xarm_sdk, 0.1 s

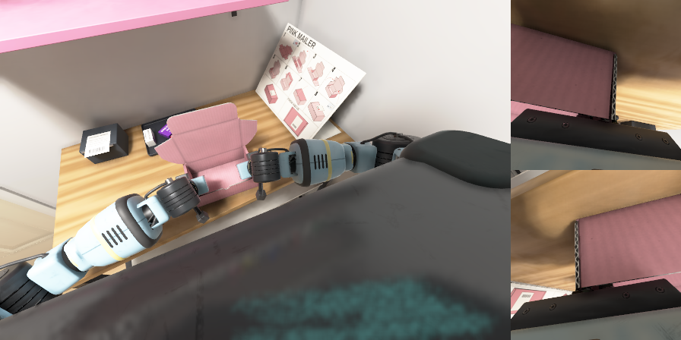R 486 -147 822, 59 -2 -80, 2 100 -2, 9. L 487 63 821, 59 -2 -80, 0 100 -2, 10. Base. Camera 146 -27 1356, 50 -21 -84, -38 -92 0
right.set_servo_cartesian([485.7, -147.5, 821.8, -178.9, 36.5, 179.7])
right.set_gripper_position(69)
left.set_servo_cartesian([486.6, 62.7, 821.3, -178.9, 36.4, -179.6])
left.set_gripper_position(77)
base.move(0.0, 0.0, 0.0)

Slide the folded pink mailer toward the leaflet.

right.set_servo_cartesian([486.5, -147.7, 818.3, -178.0, 38.1, 180.7])
right.set_gripper_position(0)
left.set_servo_cartesian([488.4, 64.5, 808.4, -178.9, 37.6, -179.5])
left.set_gripper_position(64)
base.move(0.1, -0.1, 0.0)
